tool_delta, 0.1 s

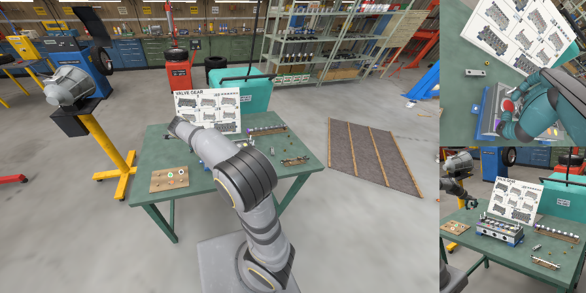R -117 482 497, 0 100 0, 26 0 96, 11, tips 14 22 91, 15 54 92, 5 38 52. Base. Camera 652, 0 70 72, 100 0 0

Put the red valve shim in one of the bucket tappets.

R446555512500500493489t500505498i501493497m500500501 B500500500
